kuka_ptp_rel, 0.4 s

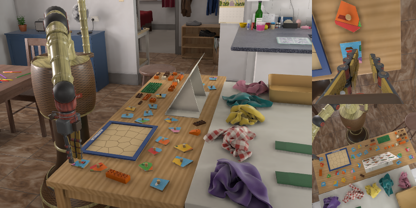R joints 20 67 14 42 0 56 -50, 792 -269 59, 0 0 -100, 50 -87 0, 25. Torso joints 307. Base. Camera 1874 -626 725, -75 54 -38, 59 81 -3

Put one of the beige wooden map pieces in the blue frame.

PTP_REL {A1 -1.01, A2 -1.92, A3 2.31, A4 3.01, A5 0.03, A6 -3.37, A7 0.98}
